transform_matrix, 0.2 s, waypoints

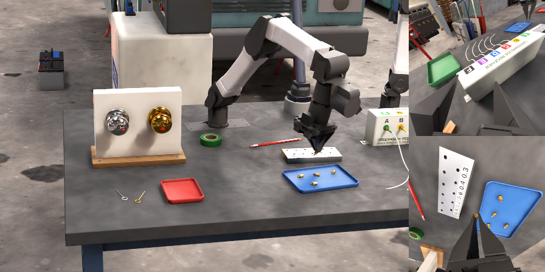R 428 -136 884, -11 -15 -98, 90 40 -16, 8. L 274 364 933, 79 -49 -37, -61 -68 -41, 75. Camera 1931 -910 1603, -88 27 -39, 28 96 3
right matrix: -0.415 0.903 -0.107 0.428 0.905 0.399 -0.147 -0.136 -0.090 -0.158 -0.983 0.884; gripper: 0.008
left matrix: 0.047 -0.613 0.788 0.274 -0.549 -0.675 -0.492 0.364 0.834 -0.410 -0.369 0.933; gripper: 0.075

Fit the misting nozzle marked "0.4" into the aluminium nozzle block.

right matrix: -0.383 0.906 -0.181 0.411 0.923 0.382 -0.044 -0.140 0.030 -0.184 -0.982 0.889; gripper: 0.000
